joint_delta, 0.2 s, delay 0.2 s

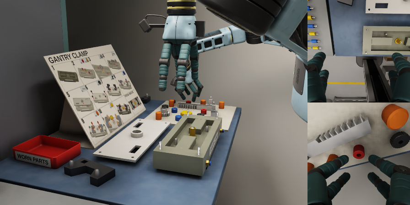R joints 100 58 -115 82 -100 92 -134, 488 -460 41, -16 -38 -91, 92 -38 0, 34, tips 18 -25 131, 19 25 131, -19 25 131, -19 -24 131. L joints 125 54 -98 120 -62 98 -24, 370 179 238, 0 0 -100, 0 -100 0, 112, tips 19 66 131, 19 -66 131, -19 -66 131, -19 66 131. Torso joints 682. Base. Camera 200 834 370, 32 -91 -26, -94 -33 0

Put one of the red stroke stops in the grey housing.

R483497497496496481505488t500507500i500493500m500493500r500507500 B500500500
